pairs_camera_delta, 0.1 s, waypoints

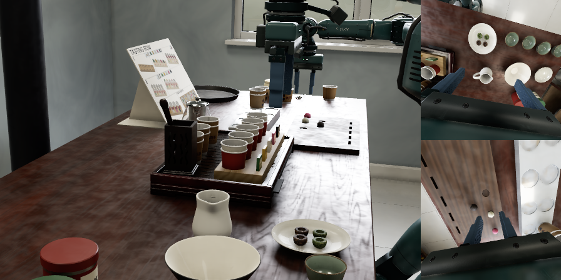R 315 -169 1842, -2 96 27, -97 -9 24, 36. L 120 -79 925, -2 96 27, -26 26 -93, 110. Base. Camera 476, 2 -96 -27

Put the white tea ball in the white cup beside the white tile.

R: position x=+17 y=+46 z=+54 rotation rx=+0.4 ry=+0.3 rz=-0.1 | L: position x=-1 y=+0 z=+0 | base forward=+0 left=+0 turn_left=+0.0
